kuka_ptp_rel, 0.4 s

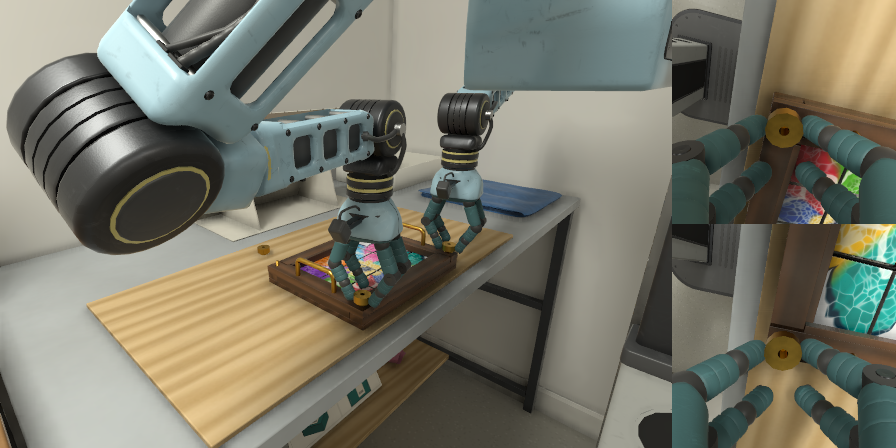R joints 66 48 -115 135 -134 74 -95, 235 -137 58, 0 -1 -100, 98 22 0, 20, tips 18 -18 132, 19 18 132, -19 15 131, -19 -16 131. L joints 30 44 -81 132 -144 92 97, 235 103 57, 0 0 -100, 97 22 0, 20, tips 18 18 132, 19 -18 132, -19 -17 131, -19 16 131. Torso joints 787. Base. Camera -76 490 332, 65 -68 -34, -72 -69 -1

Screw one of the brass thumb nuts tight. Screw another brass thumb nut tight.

R: PTP_REL {A1 -12.01, A2 0.52, A3 9.11, A4 1.15, A5 -4.93, A6 6.07, A7 48.93}
R: GRIP(2.9)
R: SET_thumb({thumb_x 0.9, thumb_y 8.9, thumb_z -4.5})
R: SET_index({index_x 0.0, index_y -13.5, index_z -5.5})
R: SET_middle({middle_x 0.0, middle_y -12.6, middle_z -4.5})
R: SET_ring({ring_x 0.0, ring_y 12.3, ring_z -4.2})
L: PTP_REL {A1 9.54, A2 2.07, A3 -11.32, A4 2.55, A5 1.61, A6 -4.38, A7 -44.78}
L: GRIP(2.4)
L: SET_thumb({thumb_x 0.2, thumb_y -10.8, thumb_z -5.5})
L: SET_index({index_x 0.0, index_y 15.9, index_z -7.6})
L: SET_middle({middle_x 0.0, middle_y 15.0, middle_z -6.4})
L: SET_ring({ring_x 0.0, ring_y -15.2, ring_z -6.4})
